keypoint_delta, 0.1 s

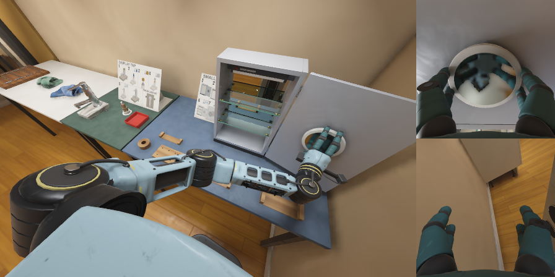R 143 863 -308, -25 40 -88, -77 46 43, 112, tips 19 -66 131, 19 66 131, -19 66 131, -19 -66 131. L 414 400 316, 64 0 76, 0 100 0, 112, tips 19 63 130, 19 -65 130, -19 -65 130, -19 63 131. Base. Camera 1479, 0 76 65, 100 0 0

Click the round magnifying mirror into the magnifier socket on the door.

R500500500i500500500m500500500 L505500505500499502499499502t500503500i500497499m500497499r500503499 B500500500
